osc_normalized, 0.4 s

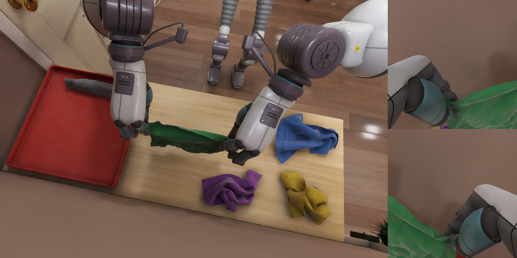R 845 -305 271, 19 3 -98, 98 -3 19, 0, tips 20 50 153, 30 62 155, 5 59 153. L 856 -97 271, 16 -28 -95, -98 11 -19, 0, tips 18 -52 153, 30 -63 155, 6 -63 154. Base. Camera 980 -177 765, -29 -1 -96, -14 99 3

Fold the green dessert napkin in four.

[0.064, 0.001, -0.075, 0.000, 0.000, 0.000, 0.99, 0.000, 0.000, 0.000, 0.000, 0.000, 0.000, 0.000, 0.000, 0.000, 0.067, 0.001, -0.074, 0.004, 0.006, 0.014, 1.00, 0.000, 0.000, 0.000, 0.000, 0.000, 0.000, 0.000, 0.000, 0.000, 0.000, 0.000, 0.000]
